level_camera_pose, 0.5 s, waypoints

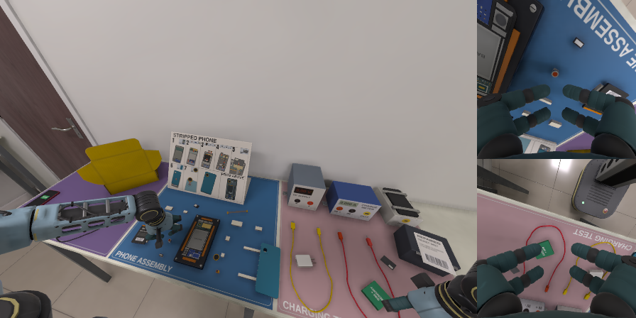R 389 515 68, 0 100 0, -100 0 -7, 35, tips 19 -26 110, 19 26 110, -19 26 111, -19 -26 110. L -282 609 325, -6 98 17, -94 0 -34, 14, tips 19 15 109, 19 -15 109, -19 -15 109, -19 15 109. Base. Camera 645, 0 61 80, 100 0 0
R597629267500600500400500493035t500500500i500500500m500500500r500500500 L429652331494598517406500466014t500500500i500500500m500500500r500500500 B500500500

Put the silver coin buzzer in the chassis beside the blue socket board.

Ri500499500r500501500 L430660331494598516406500466014t500501500
